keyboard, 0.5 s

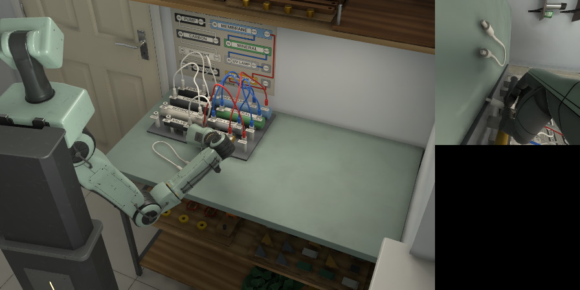R -108 1197 1458, 18 55 82, -95 -10 28, 0, tips 22 44 130, 25 66 132, 8 52 89, -13 49 79. Base. Camera 1249, -3 65 76, 100 4 0

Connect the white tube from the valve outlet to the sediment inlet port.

> a5 r18 s6 thumb 3 24 -15 index 5 -22 -15 middle 0 0 -7 ring 0 0 -6
